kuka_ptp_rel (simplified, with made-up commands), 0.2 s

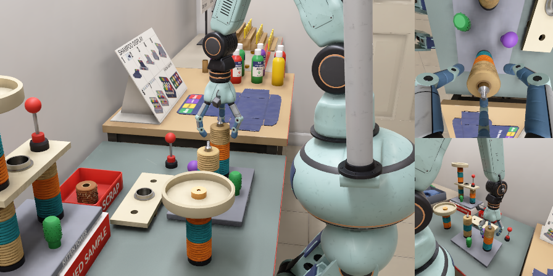R joints 10 16 138 4 20 3, 302 -58 171, 0 0 -100, 95 -30 0, 82, tips 0 -49 147, 42 24 146, -42 24 146. Torso joints 281. Base. Camera -96 1153 706, 31 -86 -40, -94 -34 0

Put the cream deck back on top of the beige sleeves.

PTP_REL {A1 -0.16, A2 -4.88, A3 -0.62, A4 -0.89, A5 5.46, A6 1.11}
GRIP(88.4)
SET_thumb({thumb_x 0.0, thumb_y -5.8, thumb_z 0.0})
SET_index({index_x 4.6, index_y 2.5, index_z 0.1})
SET_middle({middle_x -4.6, middle_y 2.5, middle_z 0.1})
